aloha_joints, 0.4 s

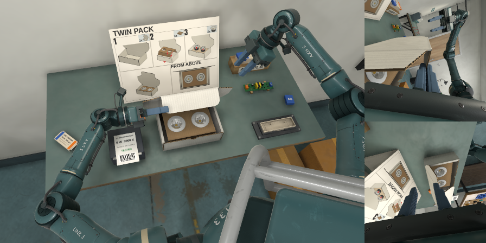R joints 89 34 -70 60 -77 94 -61, 589 -192 247, 1 44 -90, -100 0 -1, 36. L joints 55 44 -64 77 -21 62 -36, 515 93 188, -2 -100 0, -50 1 87, 2. Torso joints 426. Base. Camera 67 185 930, 46 -16 -87, -24 -97 5
[0.962, 0.762, -1.119, 1.350, -0.373, 1.085, -0.622, 0.02, 1.553, 0.595, -1.222, 1.055, -1.342, 1.639, -1.072, 0.32, 0.426, 0.000, 0.000, 0.000]

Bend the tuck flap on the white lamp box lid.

[0.895, 0.660, -0.991, 1.210, -0.488, 1.172, -1.288, 0.00, 1.552, 0.595, -1.222, 1.055, -1.342, 1.639, -1.071, 0.32, 0.426, 0.000, 0.000, 0.000]
